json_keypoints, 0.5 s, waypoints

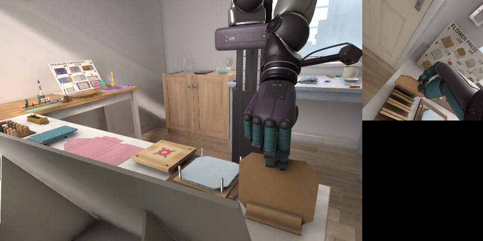R 593 174 133, 0 0 -100, 100 -5 0, 0, tips 15 39 124, 24 53 126, 6 54 124, -10 40 64, -21 39 58. Base. Camera 974 199 331, -83 -46 -31, -46 88 -6
{"arm": {"points": [593.3, 174.4, 252.9, 583.1, 174.8, 132.9, 603.1, 173.8, 132.8], "thumb": [15.0, 39.2, 123.8], "index": [23.7, 52.9, 125.5], "middle": [6.4, 53.6, 124.2], "ring": [-9.7, 40.3, 64.4], "little": [-21.5, 39.5, 58.3]}, "base": [0.0, 0.0, 0.000]}

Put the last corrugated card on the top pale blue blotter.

{"arm": {"points": [587.8, 163.2, 284.1, 579.5, 171.8, 164.3, 599.3, 169.1, 164.4], "thumb": [16.9, 52.3, 119.2], "index": [21.8, 44.9, 122.7], "middle": [5.6, 48.4, 122.1], "ring": [-9.6, 40.3, 58.8], "little": [-20.9, 39.5, 54.6]}, "base": [0.0, 0.2, 0.000]}
